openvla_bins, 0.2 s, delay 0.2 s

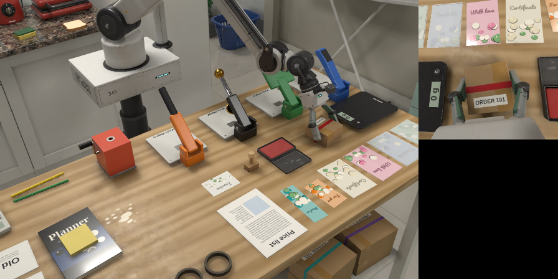R 400 -27 1441, 40 90 17, -74 42 -52, 92. Base. Camera 882, -5 -80 -59

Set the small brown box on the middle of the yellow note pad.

128 122 124 128 128 128 180 128 128 128
